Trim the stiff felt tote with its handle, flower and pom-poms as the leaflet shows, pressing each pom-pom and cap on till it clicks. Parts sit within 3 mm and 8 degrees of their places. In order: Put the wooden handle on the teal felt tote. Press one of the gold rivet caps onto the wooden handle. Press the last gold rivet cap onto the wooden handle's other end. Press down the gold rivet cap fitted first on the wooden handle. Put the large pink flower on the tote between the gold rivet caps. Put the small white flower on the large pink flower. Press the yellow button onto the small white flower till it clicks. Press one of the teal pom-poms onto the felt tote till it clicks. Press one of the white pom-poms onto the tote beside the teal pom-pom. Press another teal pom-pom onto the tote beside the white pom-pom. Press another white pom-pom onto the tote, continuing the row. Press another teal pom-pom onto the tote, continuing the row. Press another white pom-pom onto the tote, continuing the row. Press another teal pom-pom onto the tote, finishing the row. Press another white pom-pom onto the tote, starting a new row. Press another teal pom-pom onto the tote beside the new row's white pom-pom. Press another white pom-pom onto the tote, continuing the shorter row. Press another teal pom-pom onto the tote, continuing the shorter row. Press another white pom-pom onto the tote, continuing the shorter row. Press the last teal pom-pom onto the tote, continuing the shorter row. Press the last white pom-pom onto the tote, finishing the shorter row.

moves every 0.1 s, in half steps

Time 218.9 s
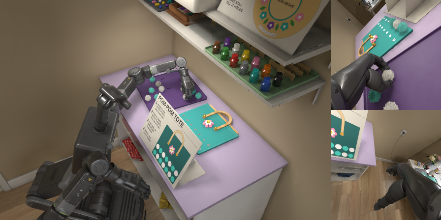C543 R461755405500600500600500495096t515488623i521606624m504606625r487607622l472604602e387750364 L525806612500600500460500592029t515475624i524432625m506431625r490459558l479460553e445775626

L498436489500502500500r499499499l500499498
L496428469500506500500e515476492
L496440439500512500500e512478492
L496466412500516500500r500499499
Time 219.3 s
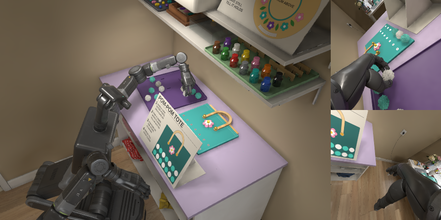C543 R461755405500600500600500495096t515488623i521606624m504606625r487607622l472604602e387750364 L525794605500600500465500594029t515475624i524432625m506431625r490458557l478459551e448771624

L497488392500520500500
L496496388500522500500
L496496385500522500500
L494496386500522500500t502474491m500514495r500499500
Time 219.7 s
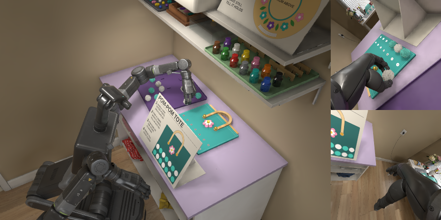C543 R461755405500600500600500495096t515488623i521606624m504606625r487607622l472604602e387750364 L525793583500600501479499598029t515475624i524432625m506431625r490458556l478459551e452771622

L494498386500522500500t502475492m500513495e535494479
L494498386499522501500e541492474
L496498388497522500500e545492470
L494498386499522499500e546494467
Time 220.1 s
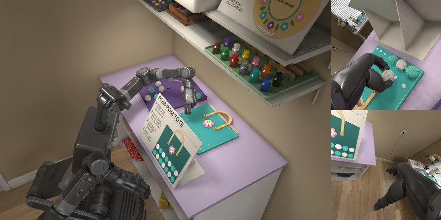C543 R461755405500600500600500495096t515488623i521606624m504606625r487607622l472604602e387750364 L524793561500600500494500600029t515475624i524432625m506431625r490457556l478459551e460770617

L496498388499520499500e549494461
L496496388500520500500e553492455
L497498398500520500500e552494453
L496500415500518500500t501475492e545496457
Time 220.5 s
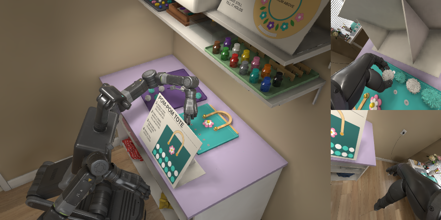C543 R461755405500600501600500495096t515488623i521606624m504606625r487607622l472604602e387750364 L524793540500600501508499600029t515475624i524432625m506431625r490457556l478459551e470768609

L496498442
L497496473497504500500
L497498494
hold
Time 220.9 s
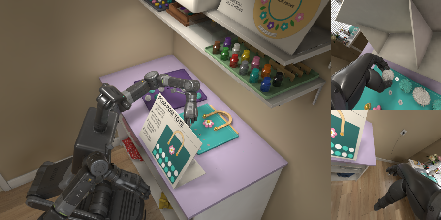C543 R461755405500600501600500495096t515488623i521606624m504606625r487607622l472604602e387750364 L524793534500600500511500599029t515475624i524432625m506431625r490457556l478459551e474768605

hold
hold
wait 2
L498498504
hold
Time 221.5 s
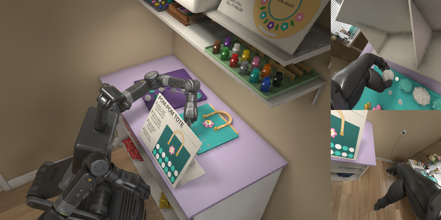C543 R461755405500600501600500495096t515488623i521606624m504606625r487607622l472604602e387750364 L524793534500600500511500599029t515475624i524432625m506431625r490457556l478459551e474768605

hold
hold
L499520501
L497542503
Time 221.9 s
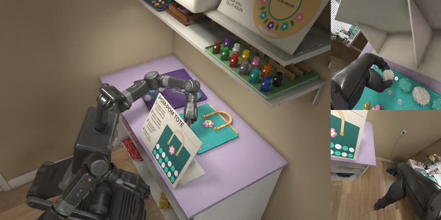C543 R461755405500600501600500495096t515488623i521606624m504606625r487607622l472604602e387750364 L524796534500600500511500599029t515475624i524432625m506431625r490457556l478459551e474769605

L497552503
L497544503
L496536501
L497528500
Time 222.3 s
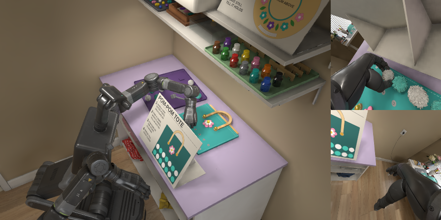C543 R461755405500600501600500495096t515488623i521606624m504606625r487607622l472604602e387750364 L523804535500600499511501599029t514475624i524432625m506431625r490457556l478459551e473773607

L499524501e497504503
L499528501t503474491i498513496m500514495
L500528503t504470490i498514496m500515495
L500526503t504467488i498516495m500517494
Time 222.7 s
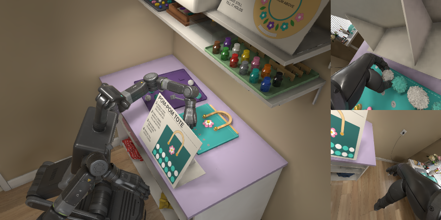C543 R461755405500600501600500495096t515488623i521606624m504606625r487607622l472604602e387750364 L523805534501600499510501599029t514476624i523433625m506432625r490457556l478459551e472773607

Lt504465487i498516495
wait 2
L498512504
L500500503
L500490503
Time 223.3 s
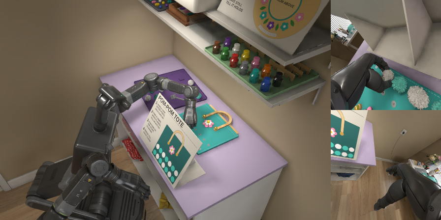C543 R461755405500600501600500495096t515488623i521606624m504606625r487607622l472604602e387750364 L523805534500600500511500599028t514475624i523432625m506431625r490457556l478459551e472773607

L500484503
L497484503
hold
Lt504468488m499517493
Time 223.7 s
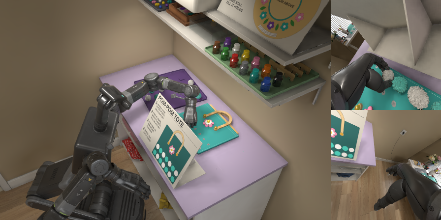C543 R461755405500600501600500495096t515488623i521606624m504606625r487607622l472604602e387750364 L523803535500600500511500599028t514475624i523432625m506431625r490457556l478459551e472773607

Li499515495
Lt504470490m499516494
hold
L497498500t501484496i498507498m500508497
L500506500t500499500i499500500m501500500
L500508500t500501500i499498500m500499500
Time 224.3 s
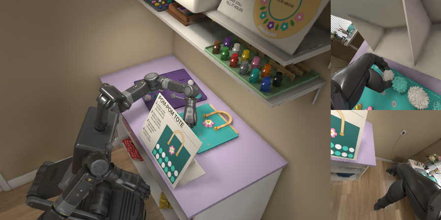C543 R461755405500600501600500495096t515488623i521606624m504606625r487607622l472604602e387750364 L523804535500600500511500599030t514476624i524432625m506431626r490457556l478459551e472773607

L499504501501500499500i500498500m500498500
L499502501t500501500i500498500m500498500
L499502501t500502499i500497500m500497500
Lt500505499i500495500m500496499r500502503l500500502
